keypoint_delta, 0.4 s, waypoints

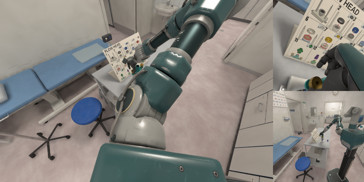R -39 483 532, -1 100 0, -54 0 84, 30, tips 13 14 125, 15 75 125, 6 44 74, -10 40 66, -22 39 59. Base. Head -83 55. Camera 1514, 0 82 57, 100 0 0

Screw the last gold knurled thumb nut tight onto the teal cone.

R484500517496500505502500495t503507499i500500500m500500499r500500500l500500500 B500500500
